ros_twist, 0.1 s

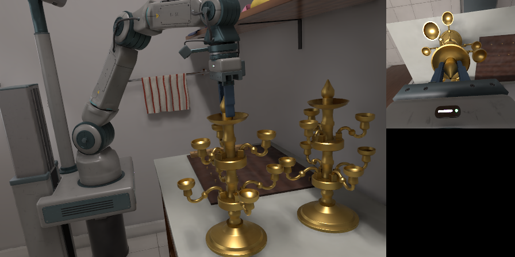R 424 -397 344, 0 0 -100, 3 100 0, 31. Base. Camera 209 -1083 479, 18 96 -23, 97 -21 -10

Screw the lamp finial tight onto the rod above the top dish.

twist: {linear: {x: -0.002, y: 0.003, z: 0.000}, angular: {x: 0.00, y: 0.00, z: 0.00}}
gripper: {position: 0.072}
cmd_vel: {linear: {x: 0.000, y: 0.000}, angular: {z: 0.00}}
